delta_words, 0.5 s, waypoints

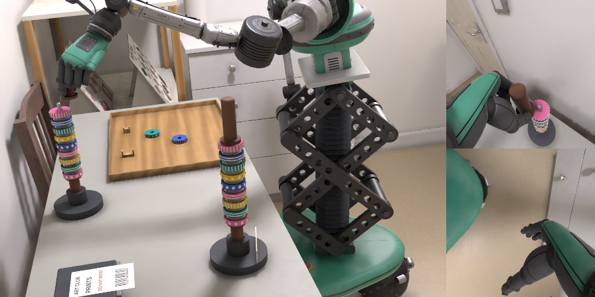R 286 942 2113, 69 70 -18, -59 69 43, 96, tips 15 -12 123, 21 106 124, 4 106 125, -13 107 122, -28 104 102. L -378 383 1226, -39 91 15, 36 0 93, 11, tips 15 -27 124, 16 -60 125, 7 -45 63, -10 -43 56, -22 -41 51. Base. Camera 1460, -3 41 91, 100 7 0

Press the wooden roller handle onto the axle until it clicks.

R right 0t500500500i500500500r500500500 L left 30 down 8 away 8 close 11t504466486i506533483m500501500r500501500l501501501 B500500500
